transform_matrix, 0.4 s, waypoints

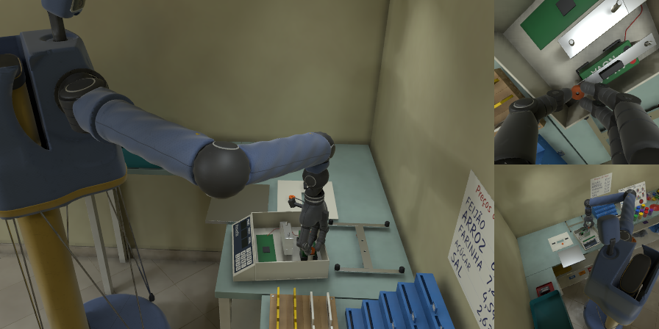R 623 -601 87, 1 0 -100, 90 43 0, 12, tips 0 -19 176, 15 15 176, -15 16 178. Base. Camera -79 -1553 1048, 39 78 -49, 89 -45 -1
matrix: -0.430 0.903 0.006 0.623 0.903 0.430 -0.004 -0.601 -0.006 0.004 -1.000 0.087; gripper: 0.012; thumb: 0.000 -0.019 0.176; index: 0.015 0.015 0.176; middle: -0.015 0.016 0.178
base: 0.000 0.000 0.000

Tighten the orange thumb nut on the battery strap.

matrix: -0.432 0.902 0.006 0.623 0.902 0.432 -0.001 -0.601 -0.003 0.006 -1.000 0.087; gripper: 0.022; thumb: 0.000 -0.024 0.176; index: 0.015 0.021 0.176; middle: -0.015 0.022 0.178
